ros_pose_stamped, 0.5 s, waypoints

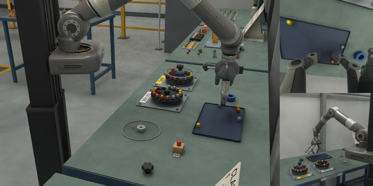R 704 -80 93, 1 5 -100, 24 97 5, 32, tips 0 -29 176, 30 124 157, 0 26 178, -30 125 157. Base. Camera 316 -1314 666, 1 91 -41, 100 -2 0
pose: {position: {x: 0.7044, y: -0.0796, z: 0.0930}, orientation: {x: 0.121, y: 0.992, z: 0.026, w: 0.001}}
gripper: {position: 0.0320}
thumb: {thumb_x: 0.0000, thumb_y: -0.0289, thumb_z: 0.1762}
index: {index_x: 0.0303, index_y: 0.1244, index_z: 0.1567}
middle: {middle_x: 0.0000, middle_y: 0.0264, middle_z: 0.1776}
ring: {ring_x: -0.0303, ring_y: 0.1249, ring_z: 0.1566}
base: {forward: 0.0000, left: 0.0000, turn_left: 0.000}

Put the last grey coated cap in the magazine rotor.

pose: {position: {x: 0.7621, y: -0.1379, z: 0.0696}, orientation: {x: 0.182, y: 0.983, z: 0.027, w: 0.005}}
gripper: {position: 0.0325}
index: {index_x: 0.0303, index_y: 0.1245, index_z: 0.1567}
middle: {middle_x: 0.0000, middle_y: 0.0256, middle_z: 0.1775}
ring: {ring_x: -0.0303, ring_y: 0.1241, ring_z: 0.1574}
